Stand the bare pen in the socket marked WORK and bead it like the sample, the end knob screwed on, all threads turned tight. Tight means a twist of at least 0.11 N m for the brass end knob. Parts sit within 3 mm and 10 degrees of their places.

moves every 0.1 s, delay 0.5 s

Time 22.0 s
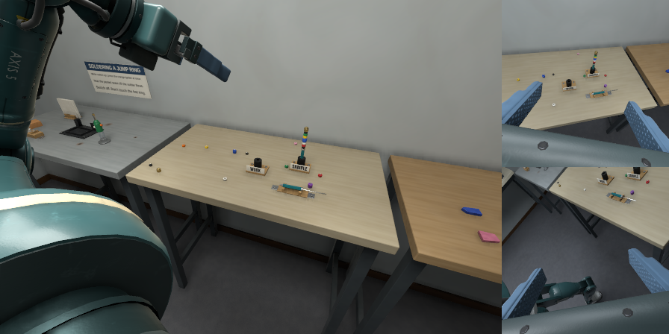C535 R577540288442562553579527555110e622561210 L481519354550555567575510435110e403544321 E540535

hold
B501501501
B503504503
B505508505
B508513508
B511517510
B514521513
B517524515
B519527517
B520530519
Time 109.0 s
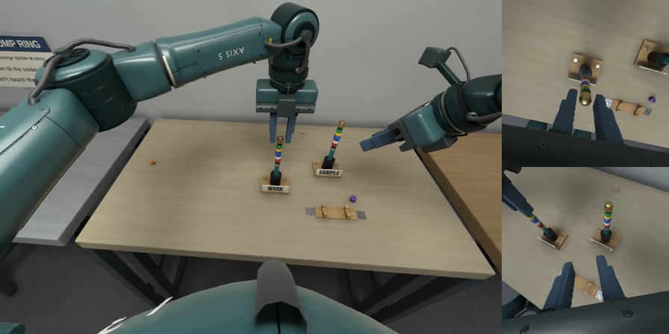C545 R560568335464579550581500558030e632533254 L520578346500600500599500511023e450533317 E505545

L500500500500487500500
hold
hold
L500500500500501500477
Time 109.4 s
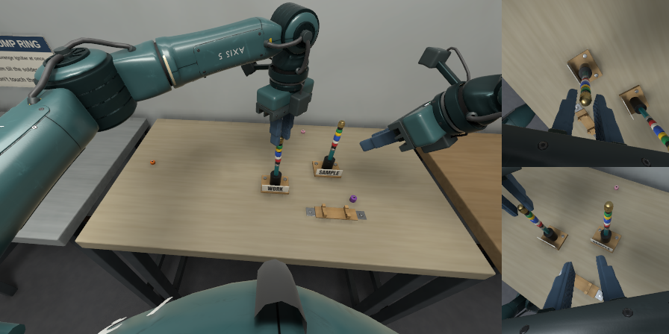C545 R560568335464579550581500558030e632533254 L520578346500600500567500574023e451533317 E505545

hold
L500500500500500500500
hold
L500500500500507500500
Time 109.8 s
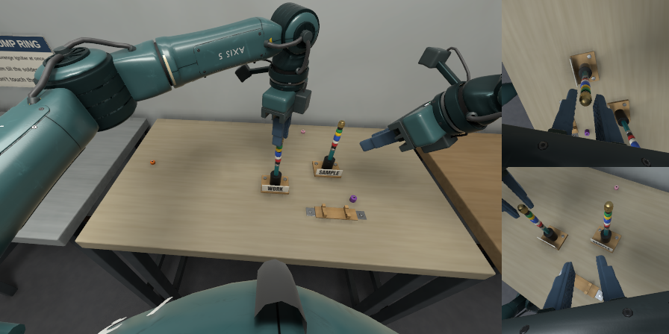C545 R560568335464579550581500558030e632533254 L520578346500600500553500585023e451533317 E505545

L500500500500519500500
L500500500500533500500
L500500500500544500500
L500500500500550500500
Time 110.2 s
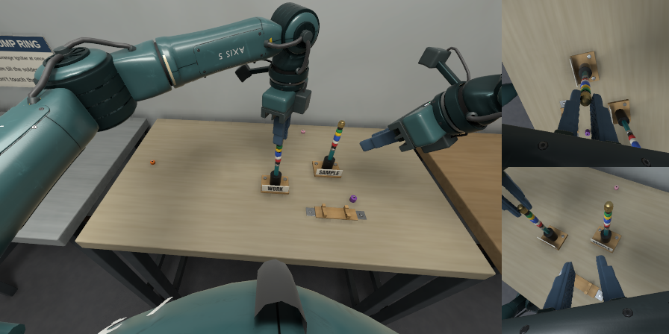C545 R560568335464579550581500558030e632533254 L520578346500600500553500585015e451533317 E505545

L500500500500552500500
L500500500500553500500
L500500500500553500500
L500500500500553500500
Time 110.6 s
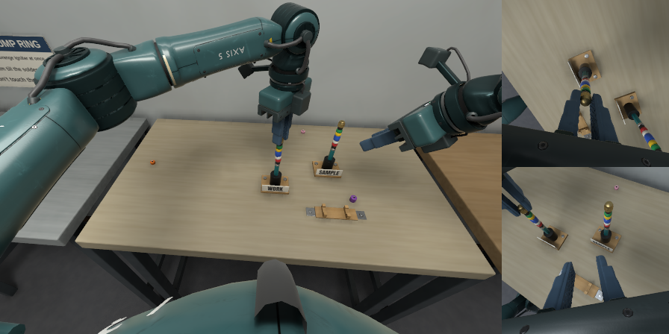C545 R560568335464579550581500558030e632533254 L520578346500600500579500561015e450533317 E505545

L500500500500553500500
L500500500500553500500
L500500500500553500500
L500500500500553500500
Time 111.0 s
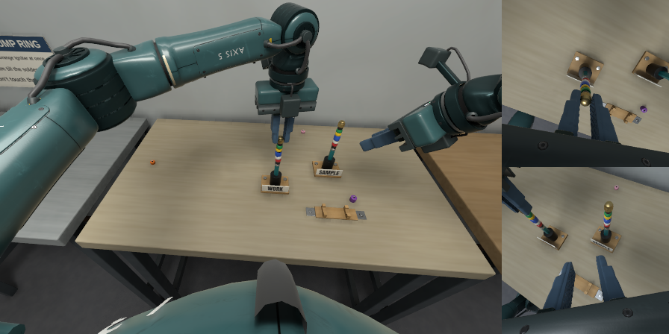C545 R560568335464579550581500558030e632533254 L520578346500600500599500490015e450533317 E505545

L500500500500553500500
L500500500500553500500
L500500500500553500500
L500500500500553500500
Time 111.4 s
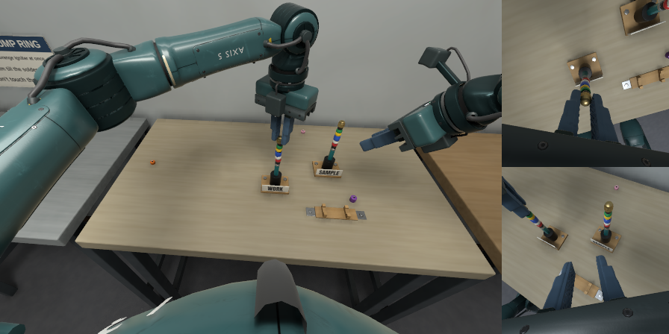C545 R560568335464579550581500558030e632533254 L520578346501600500564500423015e450533317 E505545

L500500500500553500500
L500500500500553500500
L500499500500553500500
L500499500500553500500
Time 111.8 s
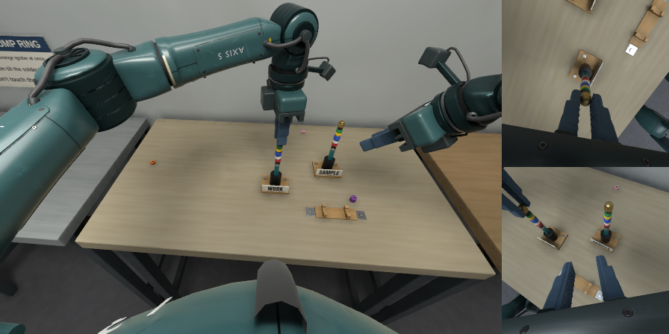C545 R560568335464579550581500558030e632533254 L520578346501600500491500400015e450533317 E505545

L500499500500553500500
L500499500500554500500
L500500500500554500500
L500500500500554500500
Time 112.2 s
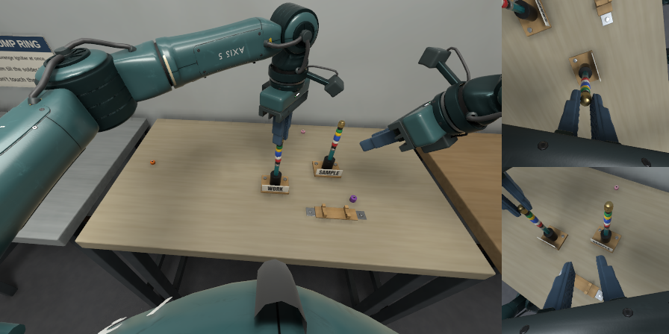C545 R560568335464579550581500558030e632533254 L520578346500600500424500435015e451533317 E505545

L500500500500553500500
L500500500500548500500
L500500500500541500500
L500500500500528500500
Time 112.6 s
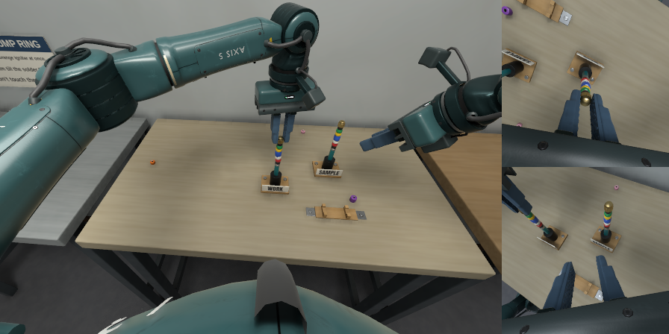C545 R560568335464579550581500558030e632533254 L520578346500600499400500507015e451533317 E505545

L500500500500513500500
hold
hold
hold
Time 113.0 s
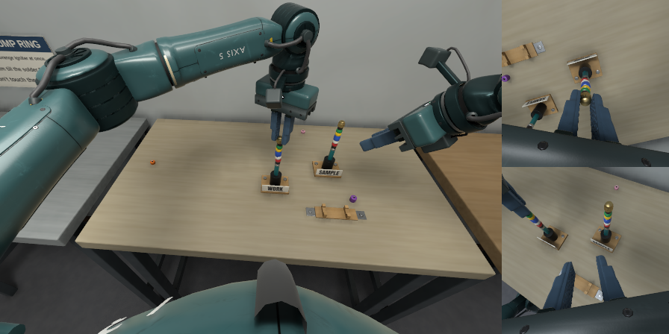C545 R560568335464579550581500558030e632533254 L520578346500600500430500571015e451533317 E505545

hold
hold
hold
L499501500
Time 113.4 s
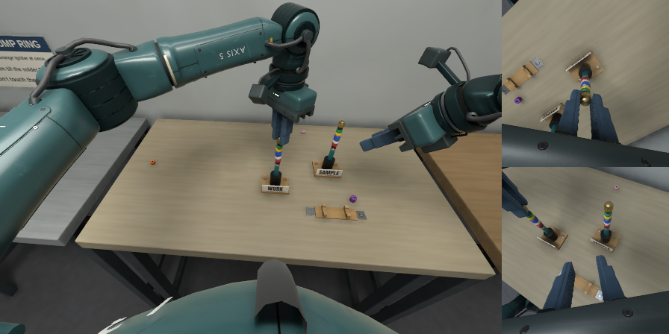C545 R560568335464579550581500558030e632533254 L520578346500600500443500582015e451533317 E505545

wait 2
L500501500500483500500
L500501500500468500500
L500501500500474500500
L500501500500490501529
hold
L500500500500500500500
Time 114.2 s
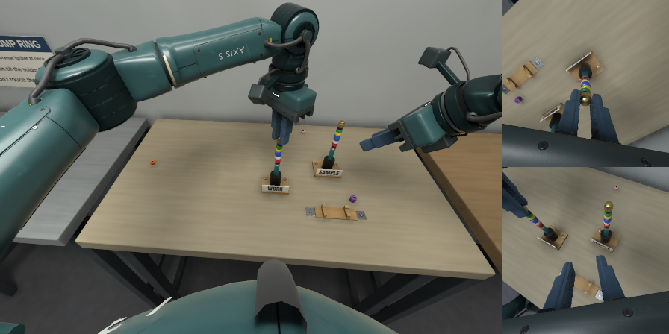C545 R560568335464579550581500558030e632533254 L520578346500600500436500577015e451533317 E505545

hold
hold
hold
L500499500
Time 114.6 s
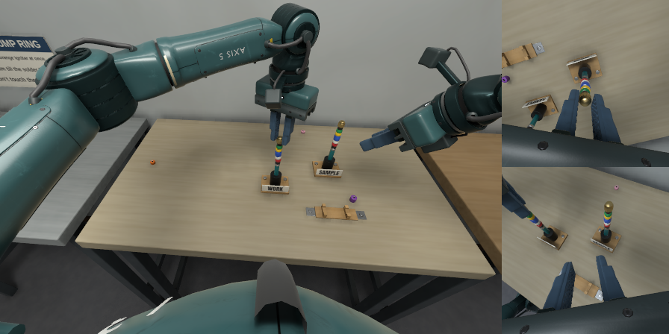C545 R560568335464579550581500558030e632533254 L520579346499600500421500561027e451533317 E505545

L500495500
L500490499
L499482497502500499500
L496478494504500497500
L491482488508500495500
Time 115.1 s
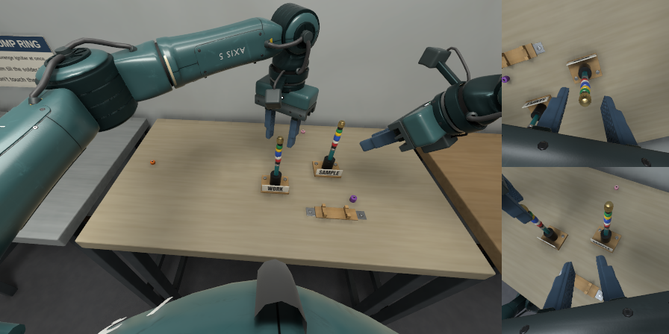C545 R560568335464579550581500558030e632533254 L520578346500600500421500561044e451533317 E505545

L487490482512500492500
L485494479514500491500
L485494478514500490500
L486494477513500490500
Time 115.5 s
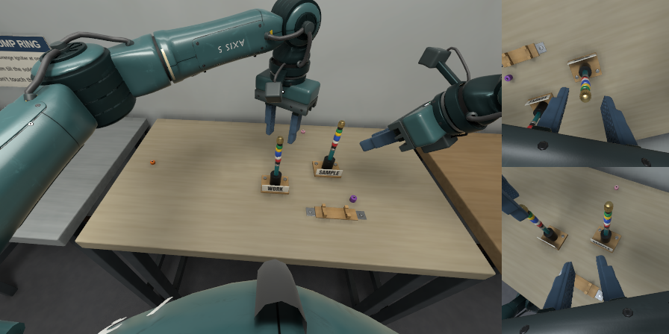C545 R560568335464579550581500558030e632533254 L520573345501600502420500561044e448529317 E505545

L486494478513500491500
L487495481511500493500
L490496484509500494500
L493497489506500496500
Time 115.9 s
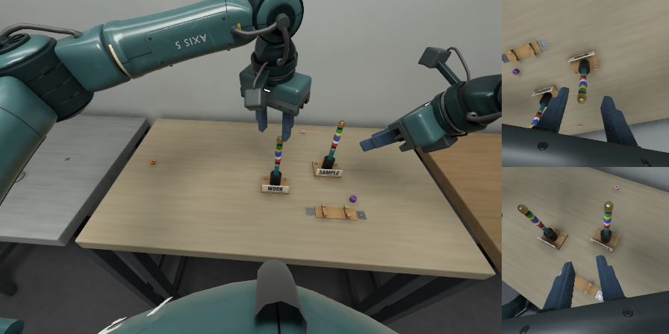C545 R560568335464579550581500558030e632533254 L514568338513597519420498560044e431529316 E505545

L496498494504501497500
L498499498
hold
hold
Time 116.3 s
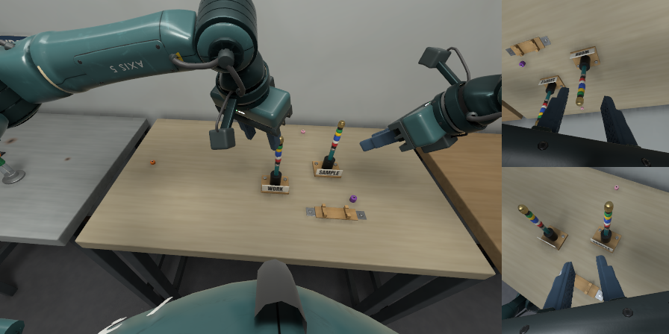C545 R560568335464579550581500558030e632533254 L508566329525590536420498560044e418530313 E505545

hold
hold
hold
hold
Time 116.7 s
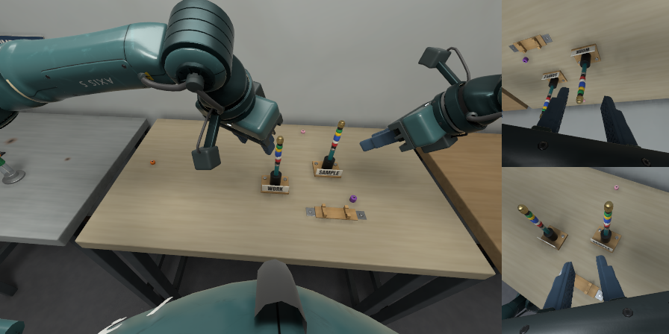C545 R560568335464579550581500558030e632533254 L506565327529587541420498560044e416530312 E505545

hold
hold
hold
hold
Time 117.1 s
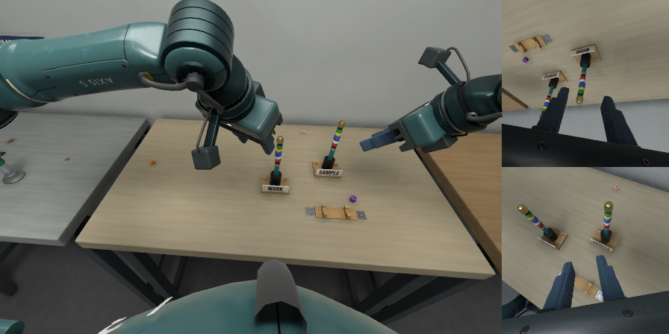C545 R560568335464579550581500558030e632533254 L506565327529587540420498560044e416530312 E505545

hold
hold
hold
